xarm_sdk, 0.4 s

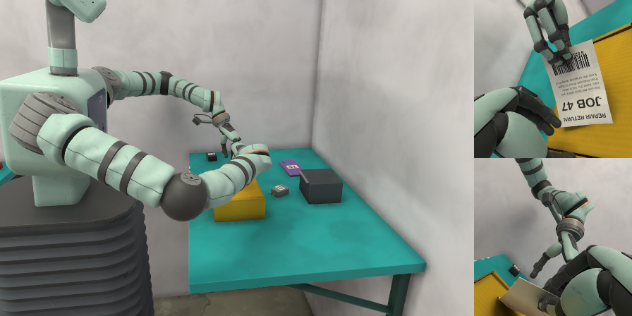R 470 66 143, -6 61 -79, -7 78 62, 0, tips 11 34 104, 16 41 104, 3 45 104. L 472 172 124, 0 0 -100, -70 71 1, 31, tips 12 -18 104, 17 -61 105, 4 -61 105. Base. Camera 343 -929 541, 13 93 -36, 99 -14 0
right.set_servo_cartesian([469.6, 66.0, 142.6, 142.0, -0.3, -174.6])
right.set_gripper_position(0)
right.move_thumb(11.0, 33.8, 103.6)
right.move_index(16.5, 40.9, 104.0)
right.move_middle(3.2, 44.9, 104.4)
left.set_servo_cartesian([471.8, 172.0, 124.1, 179.7, 0.0, -135.4])
left.set_gripper_position(327)
left.move_thumb(12.2, -17.7, 104.1)
left.move_index(17.4, -61.1, 104.9)
left.move_middle(3.6, -61.4, 105.2)
base.move(0.0, 0.0, 0.0)

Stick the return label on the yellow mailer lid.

right.set_servo_cartesian([469.8, 45.3, 111.5, 142.0, -0.4, -174.6])
right.move_thumb(14.1, 45.9, 98.6)
right.move_index(16.5, 32.9, 100.1)
right.move_middle(3.2, 43.9, 104.4)
left.set_servo_cartesian([470.1, 130.9, 103.1, 179.6, -0.1, -134.8])
left.set_gripper_position(331)
left.move_thumb(12.4, -17.4, 104.2)
left.move_index(17.3, -61.3, 104.9)
left.move_middle(3.6, -61.7, 104.8)
base.move(0.1, 0.0, 0.0)
